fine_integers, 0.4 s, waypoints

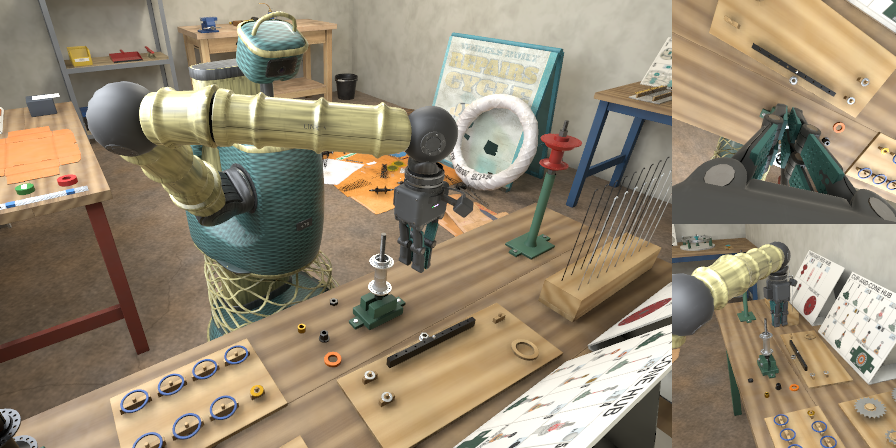R 719 -145 172, 1 0 -100, 0 -100 0, 5. Base. Camera 1081 -671 622, -63 57 -52, 67 74 0
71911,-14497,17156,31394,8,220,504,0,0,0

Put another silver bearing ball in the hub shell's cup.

68684,-12123,16857,29359,11262,230,210,7,5,2
